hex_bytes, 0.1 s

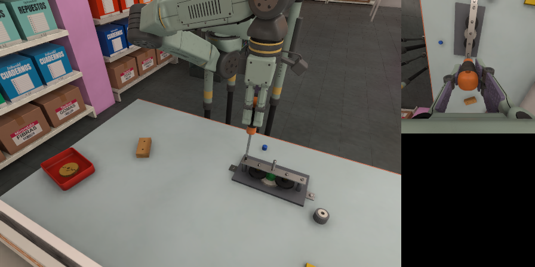R 126 312 462, 1 100 0, -35 0 -94, 30. Base. Camera 520, 0 63 78, 100 0 0

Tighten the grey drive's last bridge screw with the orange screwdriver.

8068058007FD7FCAAEFFF800800800
